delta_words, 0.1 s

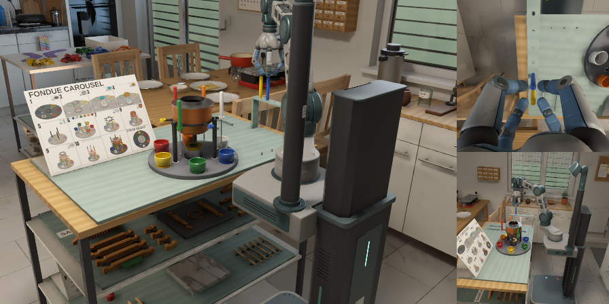R 168 396 1804, 0 100 0, -100 0 7, 32, tips 0 -26 157, 25 0 157, 0 25 157, -26 0 157. Base. Camera 673, 0 39 92, 100 -1 0

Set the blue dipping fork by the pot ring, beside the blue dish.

R right 1 down 9 near 1 open 1i500500500m500500500r500500500 B500500500
